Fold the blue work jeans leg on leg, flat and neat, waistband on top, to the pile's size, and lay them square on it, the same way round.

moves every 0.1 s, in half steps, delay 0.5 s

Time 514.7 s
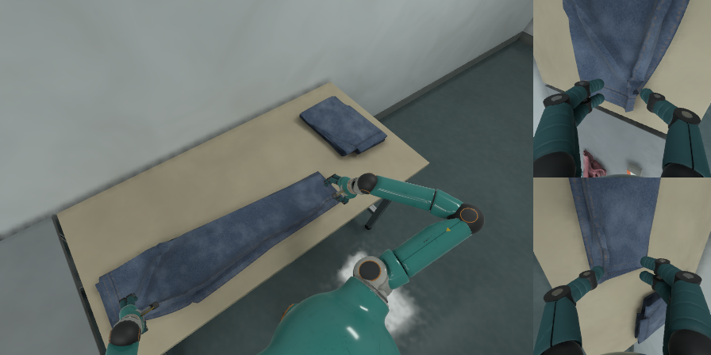C556 R577769415474589537448455573050t500466646i512533647m488533647e654703356 L404768299476589538550545426050t500534646i512467647m488467647e432700207

R476516518484500488500 L497514532481510491500
R479516515484500488500 L498514528481508493500
R481516512484500488500 L499516523481508493500
R485518511483500486500e456518533 L500516521481510491500
R490518509483500486500 L499516517481510491500
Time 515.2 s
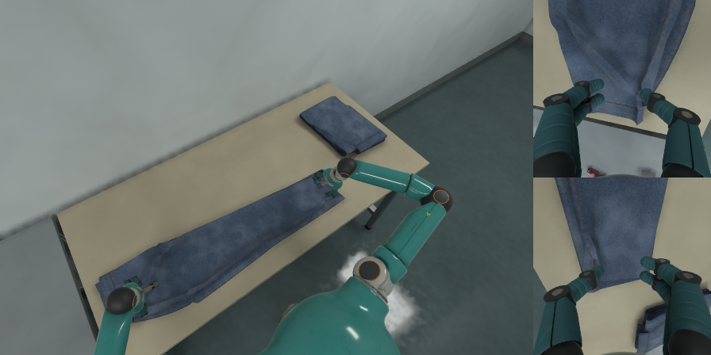C556 R568772421485597521444474579050t500466646i512533647m488533647e642712374 L404771310487596523546526415050t500534646i512467647m488467647e417726225

R494518506486500490500 L499516511482508491500
R497520503487502491500 L500518506485508492500e499504538
R498524501 L501522502491506497500e500496519
R500528500 L500526500e500494500
R502530499 L499530498
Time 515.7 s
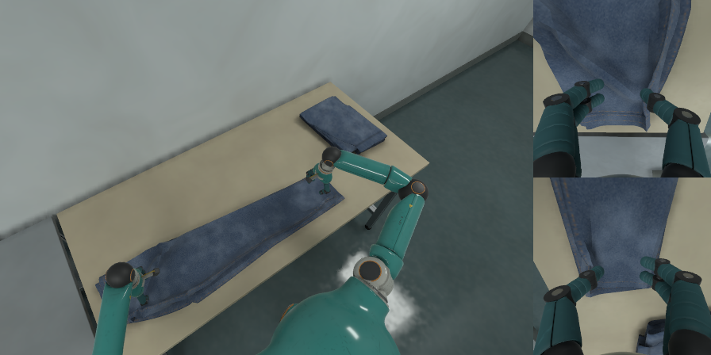C556 R563777424498600503442496581050t500466646i512533647m488533647e630719384 L403775317498600504539505408050t500534646i512467647m488467647e414735243

R500530500 L500532500
R500532500 L500534500
R500530500 L500530500
R500524500 L500524500
R500518500 L500522500
